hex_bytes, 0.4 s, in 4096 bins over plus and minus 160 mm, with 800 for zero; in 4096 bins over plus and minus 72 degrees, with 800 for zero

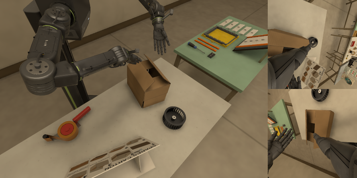R 22 486 665, 25 -5 97, 23 97 -1, 24, tips 46 87 62, 22 118 85, 3 129 85, -15 122 82, -34 104 70. L 172 447 683, -1 -5 -100, -23 -97 5, 25, tips 47 -87 63, 23 -121 81, 3 -129 85, -15 -122 82, -33 -101 74. Base. Camera 893, 3 78 62, 100 -4 0

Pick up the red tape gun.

8038027F7800800800B4E8008008008008008008008008008008008008008008008007FD80B800800800B01800800800800800800800800800800800800800800800870BE66A2
